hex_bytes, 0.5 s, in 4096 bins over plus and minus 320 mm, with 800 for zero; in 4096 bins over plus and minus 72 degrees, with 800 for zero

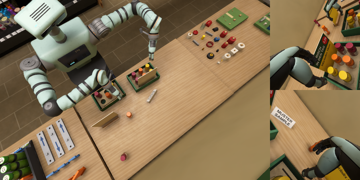R -172 805 243, 0 100 1, 69 1 -73, 53, tips 12 6 105, 18 71 105, 3 72 105. L 63 714 490, 0 100 0, 0 0 100, 45, tips 12 -10 104, 17 -68 106, 4 -68 105. Base. Camera 956, -6 95 32, 100 6 0

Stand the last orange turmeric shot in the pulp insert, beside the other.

757AF78128038098BB5358008008008008008008008008007FF7FE8018008008006FB800800800800800800800800800800800800
